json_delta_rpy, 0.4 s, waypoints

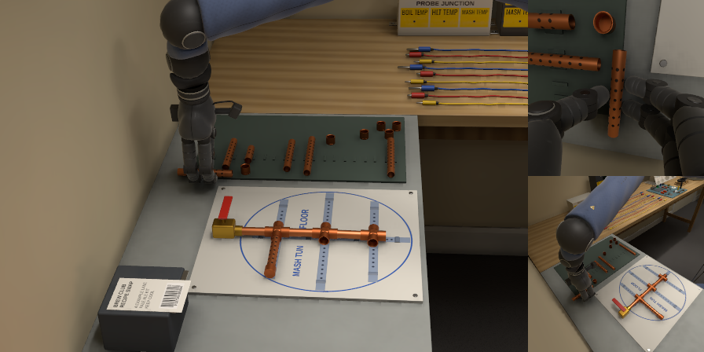R 979 -8 25, 7 -16 -98, -46 87 -17, 16, tips 0 -19 177, 15 19 178, -15 18 178. Base. Camera -18 1129 913, 51 -68 -52, -82 -58 -5

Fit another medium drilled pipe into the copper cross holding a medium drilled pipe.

{"arm": {"position": {"x": -0.5, "y": -0.9, "z": -2.6}, "rotation": {"roll": -1.1, "pitch": -1.0, "yaw": 0.1}, "grip": 0.12, "thumb": {"thumb_x": 0.0, "thumb_y": -1.6, "thumb_z": 0.0}, "index": {"index_x": 0.0, "index_y": -0.5, "index_z": 0.0}, "middle": {"middle_x": 0.0, "middle_y": 0.6, "middle_z": 0.0}}}
